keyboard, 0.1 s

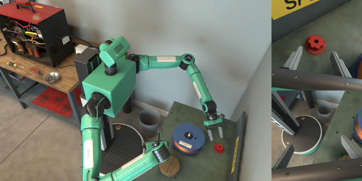R 102 1022 616, -8 71 70, 99 0 11, 110. L 532 1144 720, 21 67 -71, -96 0 -29, 65. Base. Camera 1204, 0 70 71, 100 0 0

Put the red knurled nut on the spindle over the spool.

L> d4 f7 s9
